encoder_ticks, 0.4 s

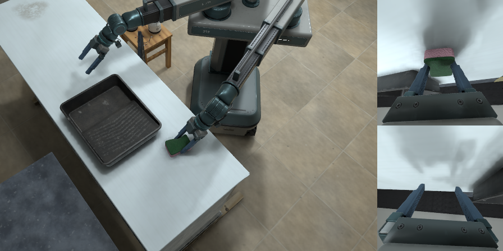R joints 56 38 58 0 -42 0, 424 -732 856, 41 -62 -67, 83 55 0, 80. L joints -27 141 167 21 -61 -38, 748 -274 819, 28 -49 -82, 86 50 -1, 51. Torso joints 526. Camera 1248 -257 1921, -47 1 -88, -9 99 6
2689,38,58,2048,1574,2048,80,1738,141,167,2284,1349,1618,51,526

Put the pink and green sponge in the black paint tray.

2689,38,58,2047,1573,2049,80,1724,151,177,2274,1350,1634,49,526
